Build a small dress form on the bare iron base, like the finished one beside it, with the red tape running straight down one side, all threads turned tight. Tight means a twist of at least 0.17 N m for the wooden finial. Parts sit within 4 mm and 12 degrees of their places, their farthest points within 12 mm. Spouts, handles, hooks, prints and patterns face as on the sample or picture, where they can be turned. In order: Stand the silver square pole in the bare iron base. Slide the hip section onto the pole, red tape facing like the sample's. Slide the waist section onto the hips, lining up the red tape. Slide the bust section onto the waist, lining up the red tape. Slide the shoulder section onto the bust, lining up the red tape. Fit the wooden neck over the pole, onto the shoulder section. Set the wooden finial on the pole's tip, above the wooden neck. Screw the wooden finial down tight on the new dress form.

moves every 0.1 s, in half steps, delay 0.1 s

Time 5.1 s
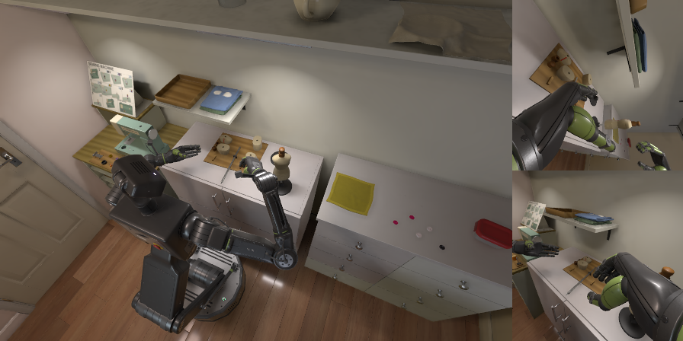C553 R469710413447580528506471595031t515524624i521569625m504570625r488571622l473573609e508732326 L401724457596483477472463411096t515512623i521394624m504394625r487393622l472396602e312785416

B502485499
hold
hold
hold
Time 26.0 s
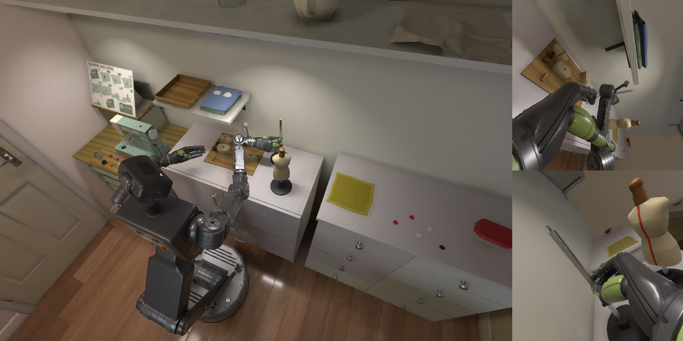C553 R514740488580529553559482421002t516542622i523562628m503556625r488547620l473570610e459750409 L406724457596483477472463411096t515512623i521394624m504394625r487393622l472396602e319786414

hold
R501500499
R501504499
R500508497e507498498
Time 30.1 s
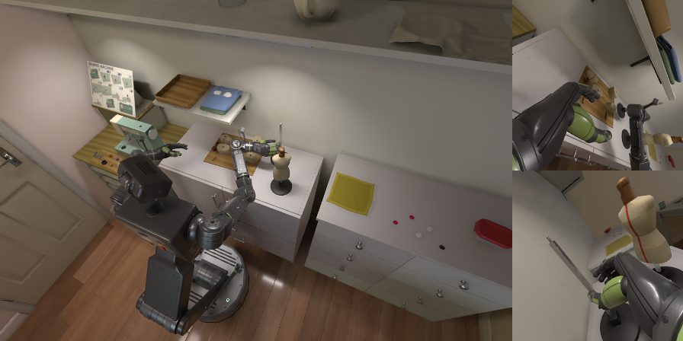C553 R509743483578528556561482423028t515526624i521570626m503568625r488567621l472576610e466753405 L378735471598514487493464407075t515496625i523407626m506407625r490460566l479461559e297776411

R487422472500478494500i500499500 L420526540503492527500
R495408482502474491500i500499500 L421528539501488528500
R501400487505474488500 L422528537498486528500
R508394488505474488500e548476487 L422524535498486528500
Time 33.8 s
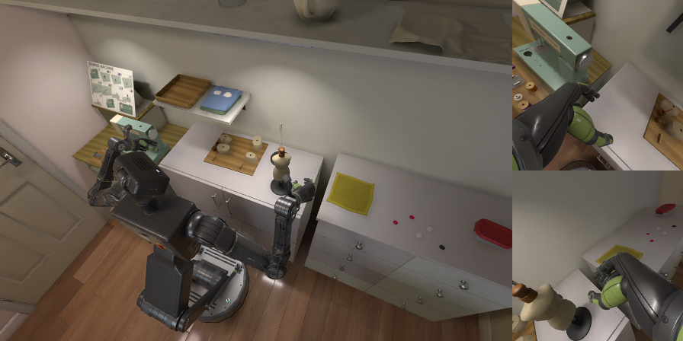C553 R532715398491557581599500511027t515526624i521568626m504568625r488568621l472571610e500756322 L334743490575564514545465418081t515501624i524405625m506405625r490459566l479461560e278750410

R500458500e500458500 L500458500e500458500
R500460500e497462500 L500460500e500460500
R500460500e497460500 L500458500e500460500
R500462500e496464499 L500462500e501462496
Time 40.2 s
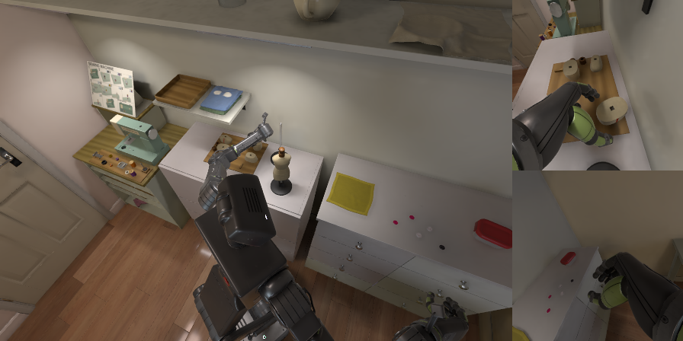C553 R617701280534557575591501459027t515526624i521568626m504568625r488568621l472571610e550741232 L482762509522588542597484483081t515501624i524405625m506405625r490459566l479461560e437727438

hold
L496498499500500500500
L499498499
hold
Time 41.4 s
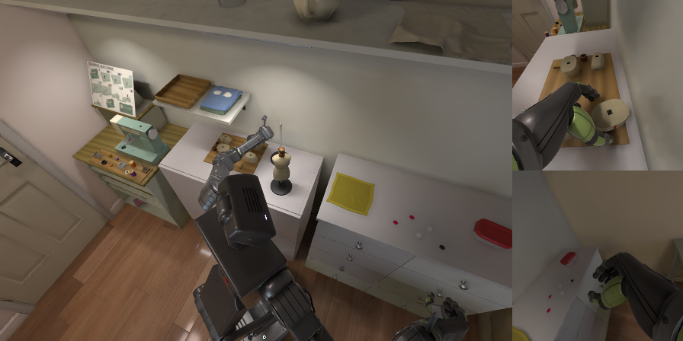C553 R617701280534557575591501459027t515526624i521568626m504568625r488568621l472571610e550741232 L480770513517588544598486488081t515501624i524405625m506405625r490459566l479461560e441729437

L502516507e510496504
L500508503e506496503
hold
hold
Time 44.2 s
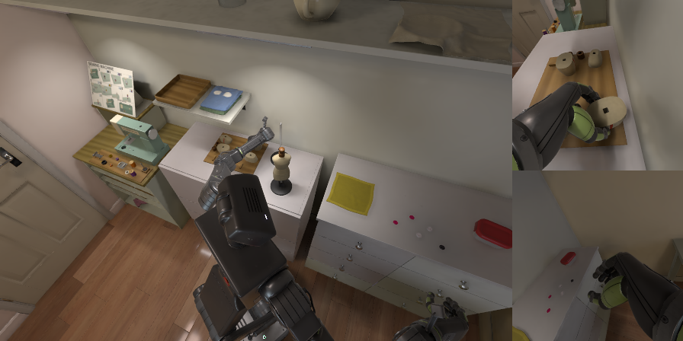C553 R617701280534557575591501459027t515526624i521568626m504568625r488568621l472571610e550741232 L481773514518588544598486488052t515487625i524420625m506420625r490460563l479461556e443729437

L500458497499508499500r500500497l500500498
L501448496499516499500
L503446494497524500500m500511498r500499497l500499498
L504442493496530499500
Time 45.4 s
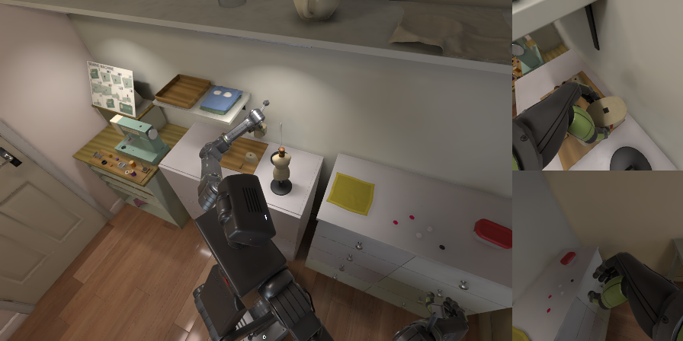C553 R617701280534557575591501459027t515526624i521568626m504568625r488568621l472571610e550741232 L485738509536591518575483436052t515487624i524420626m506420625r490457556l478458551e428715441

L512436487496536502500
L514436488496536502500
L515436489496536502500
L517438491496536499500
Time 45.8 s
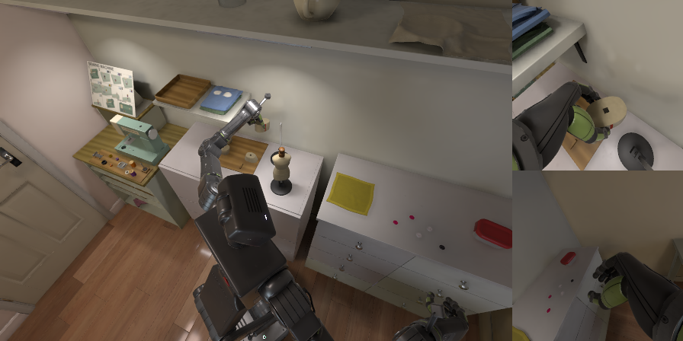C553 R617701280534557575591500459027t515526624i521568626m504568625r488568621l472571610e550741232 L489725506538592505556482419052t515487624i524420626m506420625r490457556l478458551e428710442

L518438492496536499500
L520438493497536497500
L524440495496534496500
L527444497497534494500
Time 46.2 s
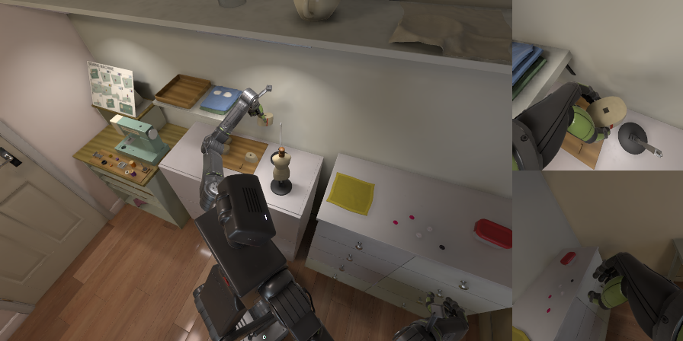C553 R617701280534557575591500459027t515526624i521568626m504568625r488568621l472571610e550741232 L493712504538592492532479408052t515487624i524420626m506420625r490457556l478458551e432705444

L527448500497534492500
L527454503497536492500
L527458503497534492500
L527466500500534492500
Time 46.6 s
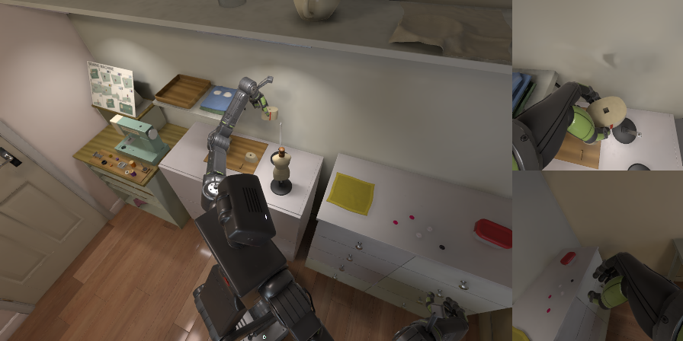C553 R617701280534557575591500459027t515526624i521568626m504568625r488568621l472571610e550741232 L499701505539590479506475403052t515487624i524420626m506420625r490457556l478458551e439700446

L525476499502534491500
L521484495504534493500
L518492489508534494500
L515498487510534493500
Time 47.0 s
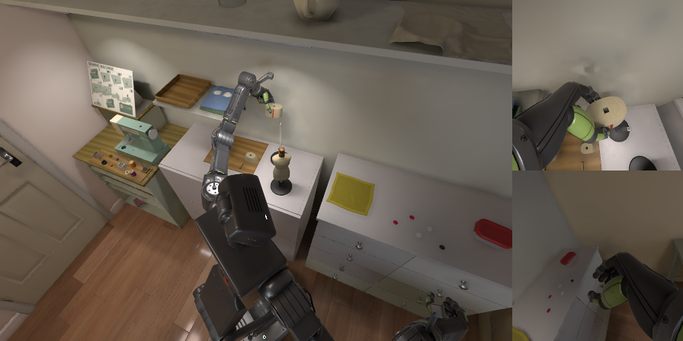C553 R617701280534557575591501459027t515526624i521568626m504568625r488568621l472571610e550741232 L504697504537588471480477405052t515487624i524420626m506420625r490457556l478458551e445697446

L514502485508532494500
L512500487508528494500
L512498490507522495500
L508498494504514496500
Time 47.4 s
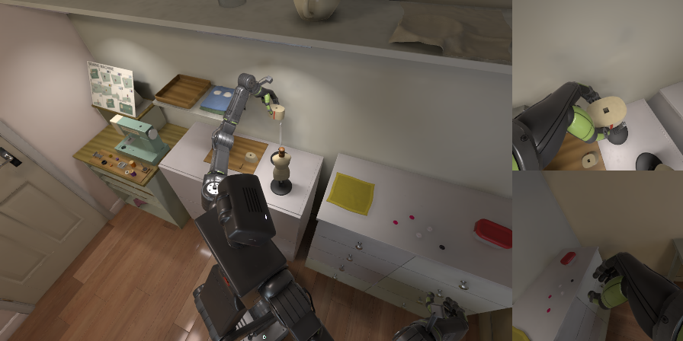C553 R617701280534557575591500459027t515526624i521568626m504568625r488568621l472571610e550741232 L508698501534589469458485411052t515487624i524420626m506420625r490457556l478458551e445698446

hold
L497498497500502500500
hold
hold
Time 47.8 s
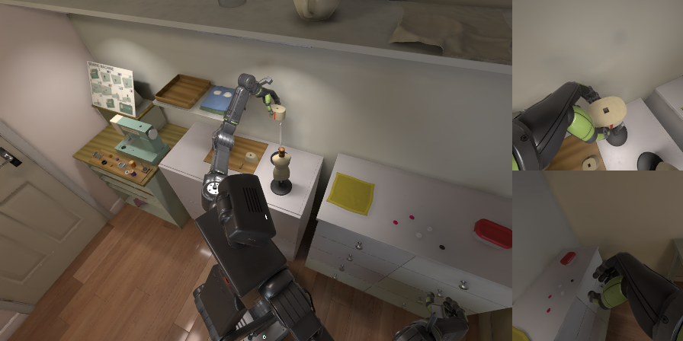C553 R617701280534557575591501459027t515526624i521568626m504568625r488568621l472571610e550741232 L508698501534589468453486413052t515487624i524420626m506420625r490457556l478458551e446698446

L504496484
L510496471500498500500e487508499
L513498463501496499500
L511498461
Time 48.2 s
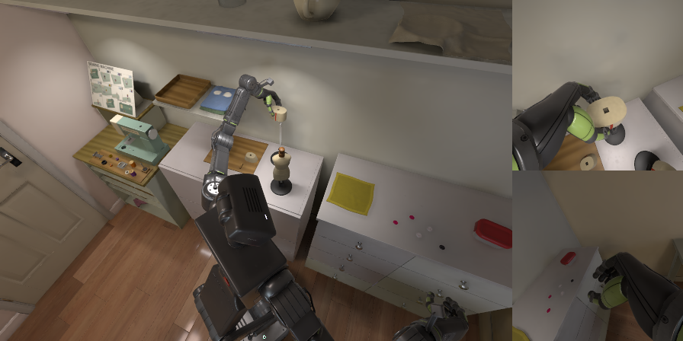C553 R617701280534557575591500459027t515526624i521568626m504568625r488568621l472571610e550741232 L510697497534589469454487412052t515487624i524420626m506420625r490457556l478458551e444699446

L510498466
L509500473499498499500
L505502483
L501498493500500500500
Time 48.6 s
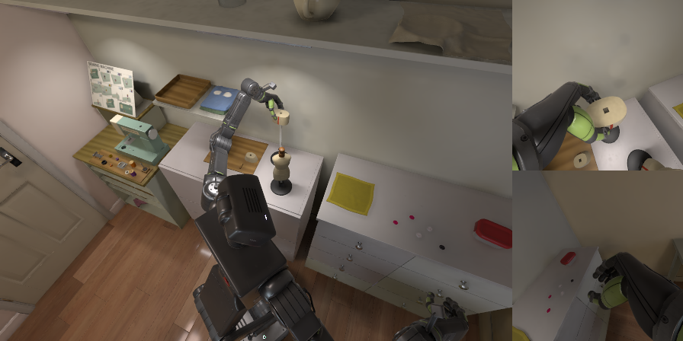C553 R617701280534557575591501459027t515526624i521568626m504568625r488568621l472571610e550741232 L513698491535588469456487411052t515487624i524420626m506420625r490457556l478458551e442702446

hold
hold
hold
L499502499
L499506499
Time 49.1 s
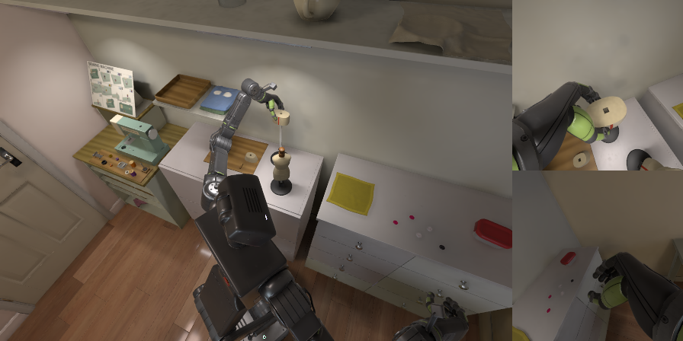C553 R617701280534557575591500459027t515526624i521568626m504568625r488568621l472571610e550741232 L513698491535589469455487411052t515487624i524420626m506420625r490457556l478458551e442703446

L497508500
L496508499
L497508497
L497508497
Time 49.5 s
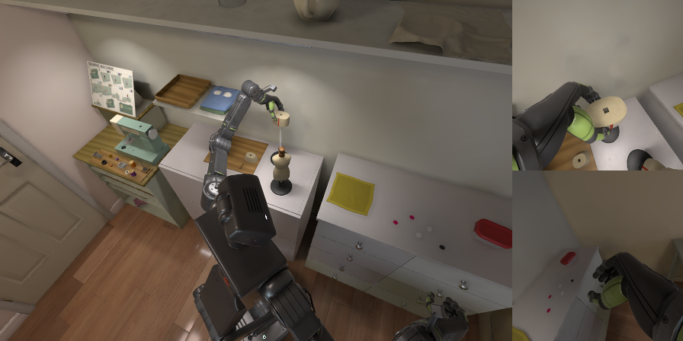C553 R617701280534557575591500459027t515526624i521568626m504568625r488568621l472571610e550741232 L513700491535589469455487411052t515487624i524420626m506420625r490457556l478458551e441704445

L499508499
L499506499
L499506499
L499508499
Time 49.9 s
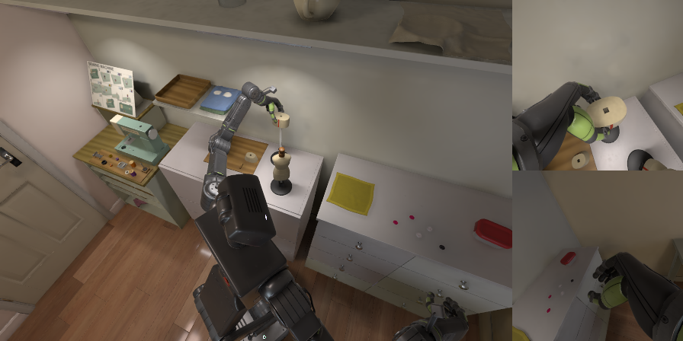C553 R617701280534557575591501459027t515526624i521568626m504568625r488568621l472571610e550741232 L513703491535589469455487411052t515487624i524420626m506420625r490457556l478458551e440705445

L497508497
L497508497
hold
hold
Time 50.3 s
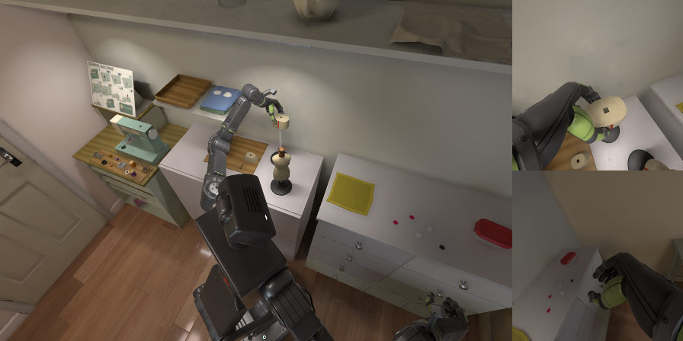C553 R617701280534557575591501459027t515526624i521568626m504568625r488568621l472571610e550741232 L512705491535589469455487411052t515487624i524420626m506420625r490457556l478458551e439706445

hold
L499522499
L499548499
L497572497
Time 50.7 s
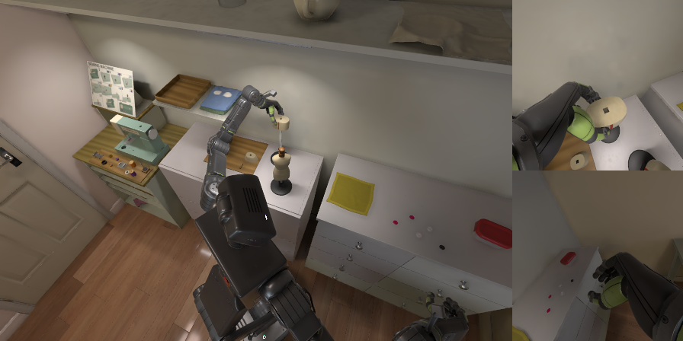C553 R617701280534557575591501459027t515526624i521568626m504568625r488568621l472571610e550741232 L513708491535589469455487411052t515487624i524420626m506420625r490457556l478458551e438707445

L497584497t503478496
L497594497
L497596497
L497594497
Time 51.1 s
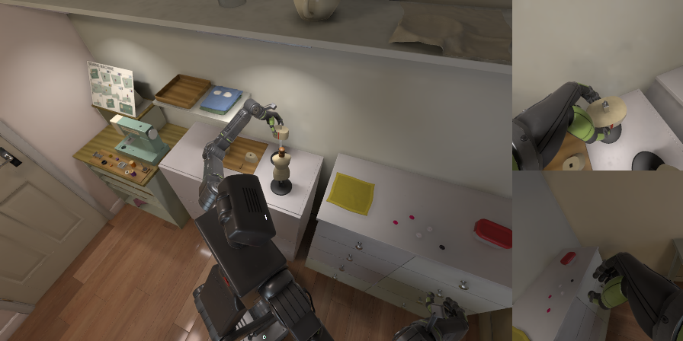C553 R617701280534557575591501459027t515526624i521568626m504568625r488568621l472571610e550741232 L513727491535589470455487411052t516487624i524420626m506420625r490457556l478458551e431715442

L497590497
L498578496
L498560496
L497532497
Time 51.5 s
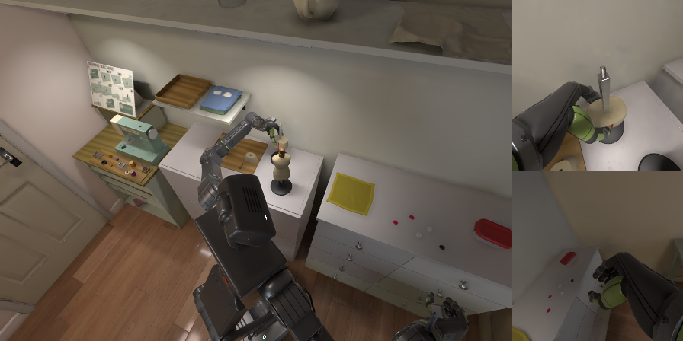C553 R617701280534557575591501459027t515526624i521568626m504568625r488568621l472571610e550741232 L513745491535589470455488411052t516487624i524420626m507420625r490457556l478458551e427722438

L497510497
hold
hold
L500500497
L499504499
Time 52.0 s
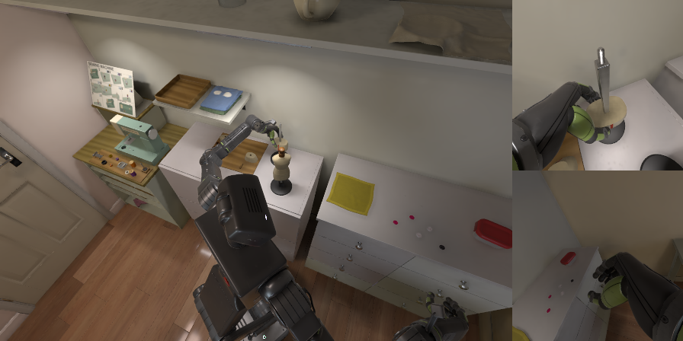C553 R617701280534557575591500459027t515526624i521568626m504568625r488568621l472571610e550741232 L513748491536589470455488411052t516487624i524420626m507420625r490457556l478458551e426723437

L499508499
L499510499
L498510496
L498510496
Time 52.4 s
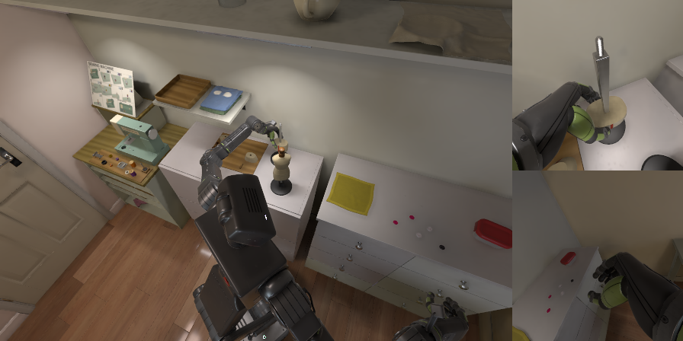C553 R617701280534557575591501459027t515526624i521568626m504568625r488568621l472571610e550741232 L513750491535589470455488411052t516487624i524420626m507420625r490457556l478458551e427724437

L499508499
L499498499500500500500
hold
hold
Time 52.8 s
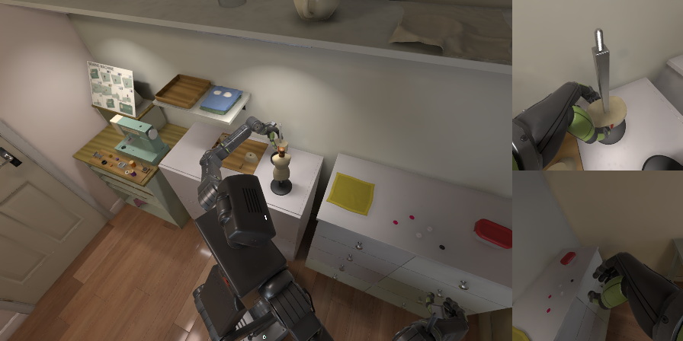C553 R617701280534557575591501459027t515526624i521568626m504568625r488568621l472571610e550741232 L513750491536589470455488411052t516487624i524420626m507420625r490457556l478458551e426724437

hold
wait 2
L497498497496500499500t501480497i498512498m499509498
Lt500491499i499505499m500504499
L497498497496500496500t500501500i500499500m500499500
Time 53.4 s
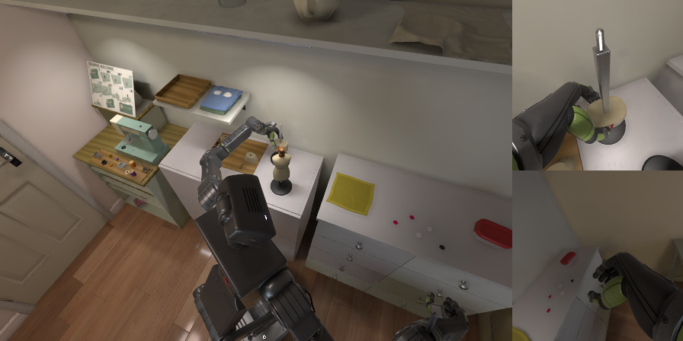C553 R617701280534557575591500459027t515526624i521568626m504568625r488568621l472571610e550741232 L513750491536588470455488411052t516487624i524420626m506420625r490457556l478458551e426724437

L497496497497500494500t501503500i500498500m500498500
L490486505499500499500t501504500i500496500m500496500
L482476511500498503500t500512500i500488500m500488500r500502502l500501501
L477470514502494504500t500520499i500482500m500478500r500502506l501502505
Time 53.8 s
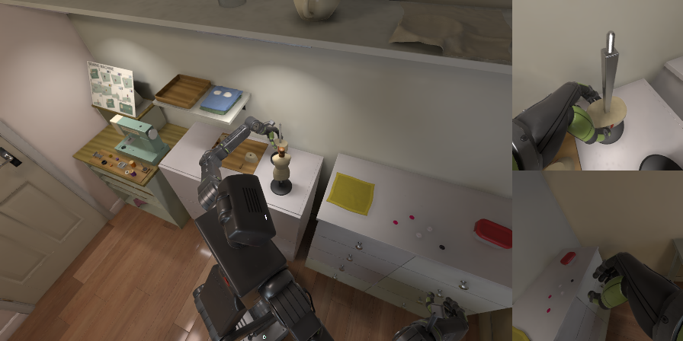C553 R617701280534557575591500459027t515526624i521568626m504568625r488568621l472571610e550741232 L512750491538587468455487412058t516490624i524417625m506417625r490457556l478458551e426724437

L475470512503490506500t499516499m500483500r500500505l500501503
L476474508502482507500r500500503l501501505
L479478505502474507500i500497500r500500502l501501504
L482484499500468508500r500500502
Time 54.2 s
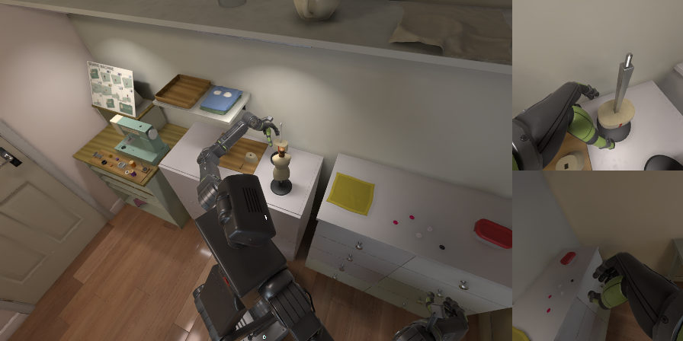C553 R617701280534557575591500459027t515526624i521568626m504568625r488568621l472571610e550741232 L507744494537589472463486408096t515509624i524399625m506397625r490459561l478460555e423720438

L483488495500466508500r500500502l500500502
L484490494499464507500r500500502
L484492494497462506500r500500502l500500501
L484492494496462507500r500500502
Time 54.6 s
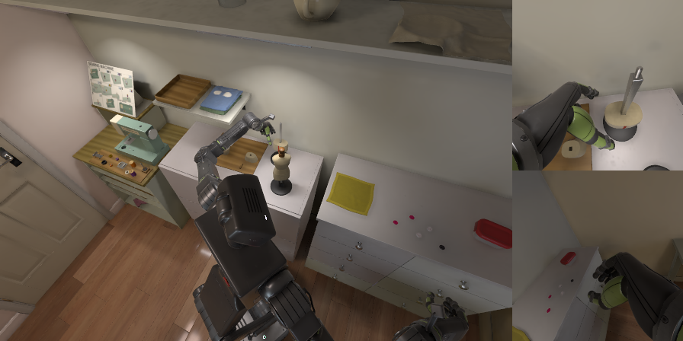C553 R617701280534557575591501459027t515526624i521568626m504568625r488568621l472571610e550741232 L503742494538591481488485402096t515509624i524397625m506397625r490459564l478461559e421718438

L484494494496464507500
L486496492497464506500r500501501
L483498492497462506500
L481500494499462507500
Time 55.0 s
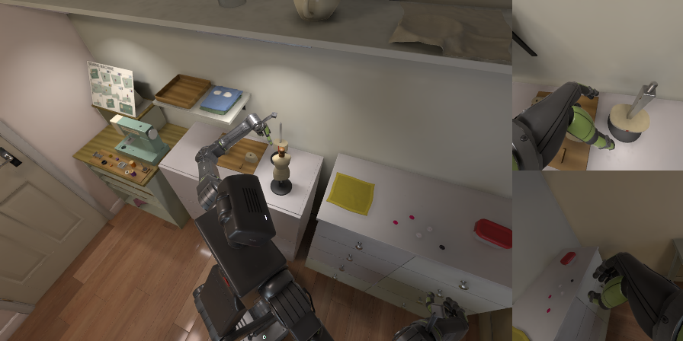C553 R617701280534557575591501459027t515526624i521568626m504568625r488568621l472571610e550741232 L500741493538592489516482403096t515509624i524397625m506397625r490459566l478461559e422718438

L479504497500464506500
L474512495503464503500
L467520494504464501500
L460526490507464501500
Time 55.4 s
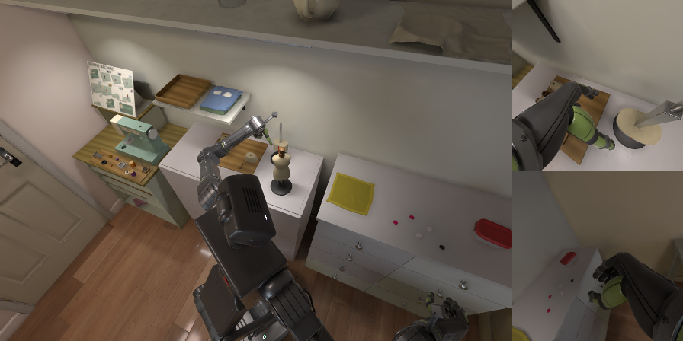C553 R617701280534557575591501459027t515526624i521568626m504568625r488568621l472571610e550741232 L496743493536593500543483411096t515509624i524397625m506397625r490460566l478461559e424720438

L451530485509464502500
L444534478511464502500
L439536474513464501500e457496485
L438540473513464501500
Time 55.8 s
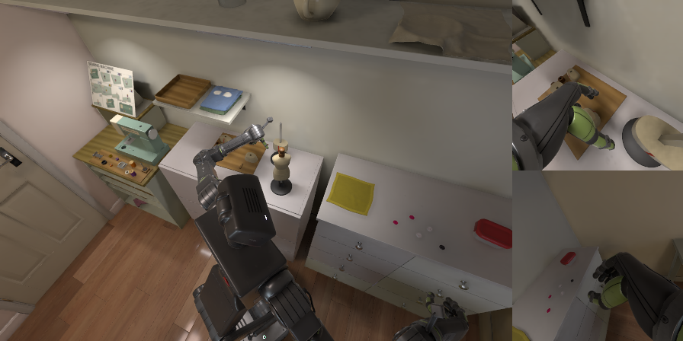C553 R617701280534557575591500459027t515526624i521568626m504568625r488568621l472571610e550741232 L486750491534593515566489425096t515509624i524397625m506397625r490460566l478461559e418721435

L441544473511464502500
L448546477513466504500
L457548482512468505500
L467544489509472502500
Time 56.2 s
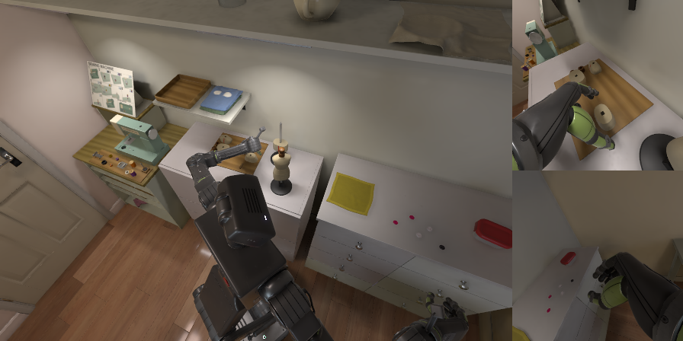C553 R617701280534557575591501459027t515526624i521568626m504568625r488568621l472571610e550741232 L472760486525591534585497447096t515509624i524397625m506397625r490460566l478461559e410724431

L478534494506478503500
L489518498503488503500
L496506499501496501500
hold
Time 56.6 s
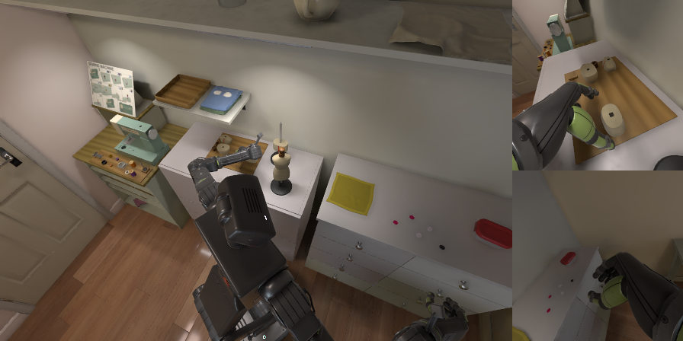C553 R617701280534557575591501459027t515526624i521568626m504568625r488568621l472571610e550741232 L468767485518590540591500458096t515509624i524397625m506397625r490460566l478461559e411727429

hold
L502506504500500500500
L505518510501498499500
L506526514
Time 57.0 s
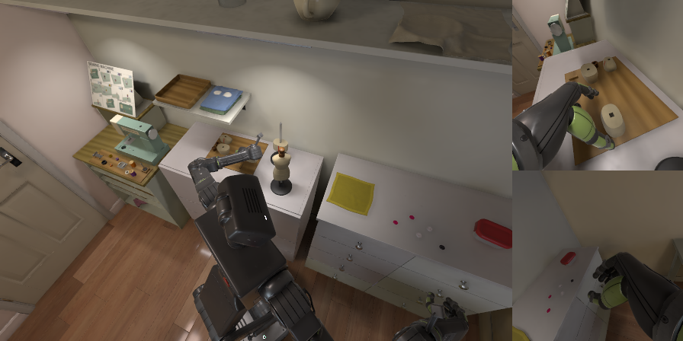C553 R617701280534557575591500459027t515526624i521568626m504568625r488568621l472571610e550741232 L468768485518590540591500459096t515509624i524397625m506397625r490460566l478461559e412728429

L505528515
L505528515500498500500
L505526515
L505522510
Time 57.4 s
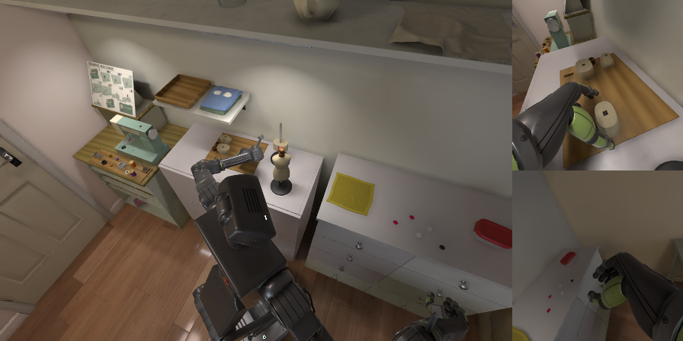C553 R617701280534557575591501459027t515526624i521568626m504568625r488568621l472571610e550741232 L470774489518589541592500460096t515509624i524397625m506397625r490460566l478461559e415732429

L502516507e507502501
hold
L499500501
L499498499
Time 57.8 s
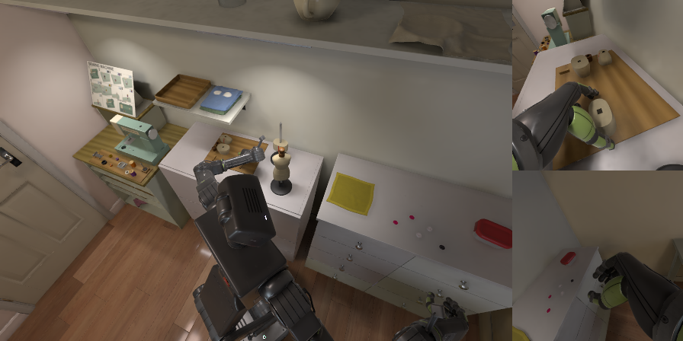C553 R617701280534557575591501459027t515526624i521568626m504568625r488568621l472571610e550741232 L471778490518589541592500460096t515509624i524397625m506397625r490460566l478461559e417733429

hold
Lt500492501i499504500m500505500
hold
Lt500493501i500504500m500505500
Lt500495500i500504500m500505500
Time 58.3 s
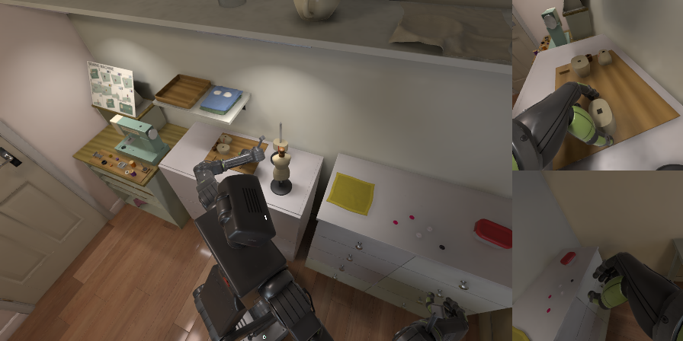C553 R617701280534557575591501459027t515526624i521568626m504568625r488568621l472571610e550741232 L471778490518589541592500460086t515502625i523401626m506401625r490460566l478461559e417733429

Li500504500m500505500
Lt500497500i500504500m500505500
Lt500496500i500504500m500505500
Lt500496500i500504500m500505500
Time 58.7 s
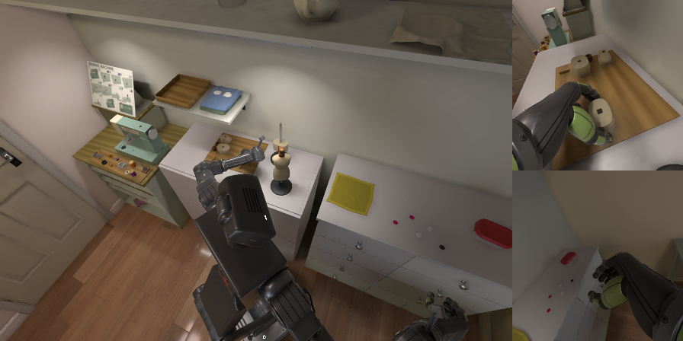C553 R617701280534557575591501459027t515526624i521568626m504568625r488568621l472571610e550741232 L471778490518589541592500460076t515498625i524407626m506407625r490460566l478461559e417733429

Lt500496500i500504500m500505500
Lt500501500i500504500m500500499
Li500504500m500499500
Li500504500
Li500499500m500501500
Lt500491500i500502500m500505500r500500499l501500499
